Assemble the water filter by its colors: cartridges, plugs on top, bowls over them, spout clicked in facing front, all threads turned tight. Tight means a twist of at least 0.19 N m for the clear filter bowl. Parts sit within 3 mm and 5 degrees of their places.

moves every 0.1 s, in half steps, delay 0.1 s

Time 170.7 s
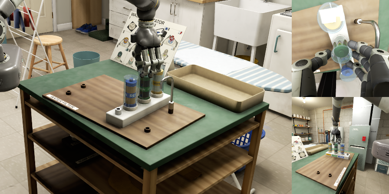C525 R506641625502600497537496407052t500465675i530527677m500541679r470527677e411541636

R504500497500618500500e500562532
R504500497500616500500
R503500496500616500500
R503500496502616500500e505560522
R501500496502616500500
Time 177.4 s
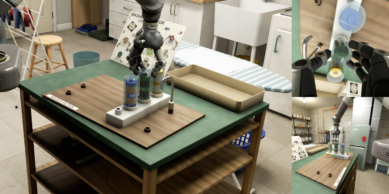C525 R508641623497600501416496554053t500465675i530528676m500541678r470529676e432518594

R498500498500598498500m500479496r500495499
R498500498498606498500t500518495e478500533
R496500501498610500500
R498500500500610500500
R498500500500610500500e475508540
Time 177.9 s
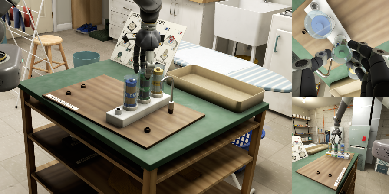C525 R507641623499600503497497600053t500465675i530527677m500541678r470527677e426518601

R498500502498610500500
R498500502498610500500
R500500502500610500500
R500500502500610500500e475522552
R500500502498612500500
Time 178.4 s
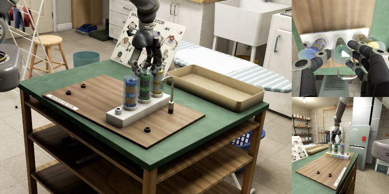C525 R506641623502600503585497552053t500465675i530527677m500541678r470527676e420522613

R503500504498612500500
R502500502498614500500
R504500501500614500500e481544553
R504500501500616500500
R504500501498616500500
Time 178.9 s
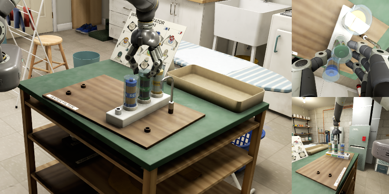C525 R506641624503600500591497459053t500465675i530527677m500541678r470527676e414529625

R506500499500616500500
R506500499500616500500e494558543
R506500497500616502500
R506500497500616502500
R503500496500616500500e502562530
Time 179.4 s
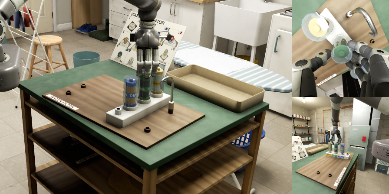C525 R507641625501600497504497400053t500465675i530527677m500541678r470527676e412544637

R503500496500616500500
R503500496500616500500
R503500494500614500500
R501500496500608500500e506556515
R501500496500600500500
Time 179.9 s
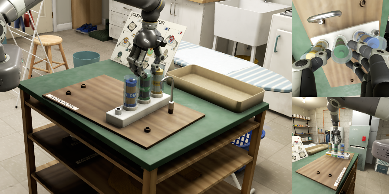C525 R507641625498600498413497451053t500465675i530527677m500541678r470527676e413560643

R499500496500586500500
R499500496502572500500
R500500498502554500500
R500500498500540500500
R500500498500532500500
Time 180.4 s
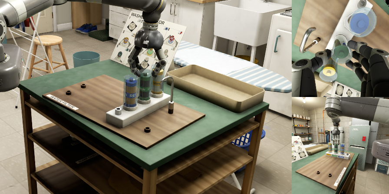C525 R508642624497600500403497524053t500465675i530526677m500541678r470527676e414570646

R500500500500526500500e499522504
hold
R500500502500506500500t500517496r500493498
hold
hold
Rt500511498m500486498r500496499
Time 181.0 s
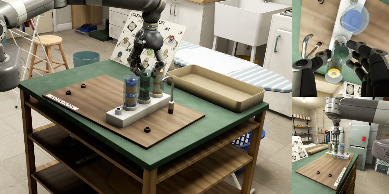C525 R507641623497600501408497539052t500465675i530524676m500541679r470529677e414574646

Rt500502500m500497500r500499500
Rt500499500i500501500m500501500r500501500
Rt500498500i500503500m500502500r500502500
Rt500497500i500504500m500503500r500503500
Rt500495500i500509501m500505500r500507500
Rt500492500i500518502m500506500r500512501
Ri500520501m500503499r500510501
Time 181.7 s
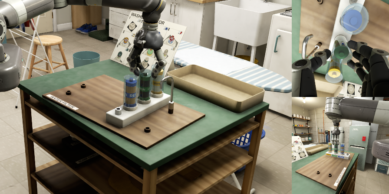C525 R507641624497600501409497541061t500461676i530530677m500546679r470534677e414574646

Ri500511501m500499499
Ri500503500m500495499
R500496500m500495500
R500486500
R500474498500498500500t500506500i500495500m500495500r500494500
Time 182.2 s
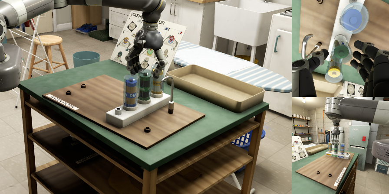C525 R507641624497600501409497541065t500456676i530543678m500544678r470542678e414574646

R502460498500492500500t500512500i500488500m500488500r500488500
R506456497500480500500i500488500m500488500r500488500
R511470492500458500500t500512500i500488500m500488500r500488500
R517484490500436500500t500506500i500490500m500490500r500495500
R521490489500416500500t500505500i500496500m500495500r500495500
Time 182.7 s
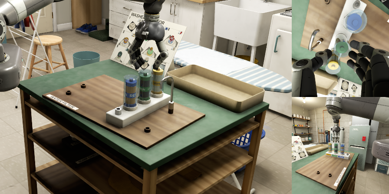C525 R509632622497600500402497518039t500468676i530530678m500530678r470529678e415563643

R522492487500406498500t500501500i500501500m500499500r500499500
R524492487502402498500t500506498i500498499m500498499r500496499
R524492485500400498500t500501500i500500501m500499500r500499500e518456471
R526492484500400500500t500507498i500496499m500496499r500496499e518460469
R524492485502402500500t500512496i500493498m500493498r500494498
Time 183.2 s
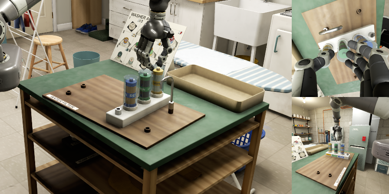C525 R516630619498600498426497433030t500473675i530527678m500525678r470525678e421549635

R524490485502402500500t500499501i500499500m500501501r500501501
R524492485502400498500t500503500i500498500m500498500r500498500
R524492485502400498500t500494503i500502502m500503502r500503502
R524494485500402500500i500501501e523470461
R524496485500404500500e525478462
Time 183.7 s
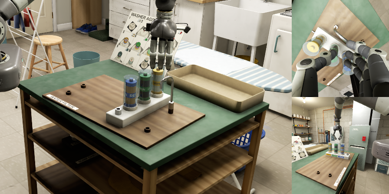C525 R523628615500600499511499401024t500476675i530524678m500523678r470523678e427538623

R522502487500410500500m500501500r500501500
R519510487502424500500
R515516492502440500500
R509520495500464500500
R504518497500484500500
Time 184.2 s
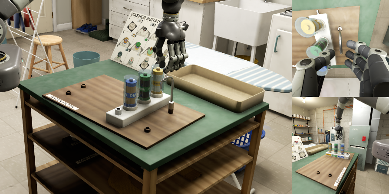C525 R528630612500600500574500432028t500474676i530524678m500525678r470525678e433535615

R500510500
hold
hold
R498504498
R496510499
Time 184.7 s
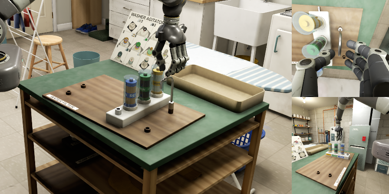C525 R528632612500600500576500435028t500473676i530524678m500525678r470525678e433535615

R496522499
R498530498
R500530500
R500524500
R500518500
